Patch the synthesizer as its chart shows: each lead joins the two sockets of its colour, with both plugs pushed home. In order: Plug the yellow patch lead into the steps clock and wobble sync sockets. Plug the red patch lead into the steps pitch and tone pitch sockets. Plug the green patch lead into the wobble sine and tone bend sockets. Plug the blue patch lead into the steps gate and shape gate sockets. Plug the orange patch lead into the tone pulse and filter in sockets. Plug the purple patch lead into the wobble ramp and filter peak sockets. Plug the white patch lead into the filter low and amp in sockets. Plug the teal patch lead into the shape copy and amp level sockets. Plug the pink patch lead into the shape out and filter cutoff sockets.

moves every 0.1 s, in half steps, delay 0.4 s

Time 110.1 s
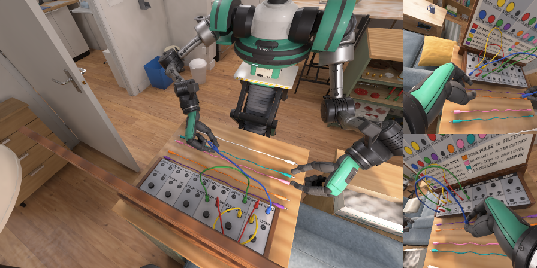C546 R499619344574557464439534428001t513535625i516555625m506545566r490542559l479541554e455600460 L556619314429557540524466591007t515469624i515437626m506457574r490460566l478461559e620625388

R483498469494488508500
R474498453492482514500
R468498441489478517500
R466498436489476517500t501507498
R465500438488476519500t501509498i501492498l500500499
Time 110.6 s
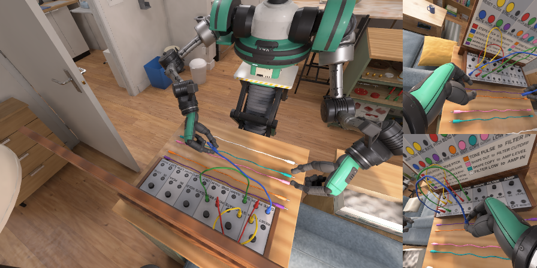C546 R497618342574558466441532426001t513535625i516555625m506545566r490542559l479541554e455599459 L556618314429557540524466591007t515469624i515437626m506457574r490460566l478461559e620625388

R465504438488476519500t501510497i501491497m500500499r500501498
R466510436488476519500t502511496i502489496m500500498l500501498
R469522439488476519500t502512496i502488496
R475532446489478517500t502513496i502488496m500500498r499501498
R485544468493486512500t503513496
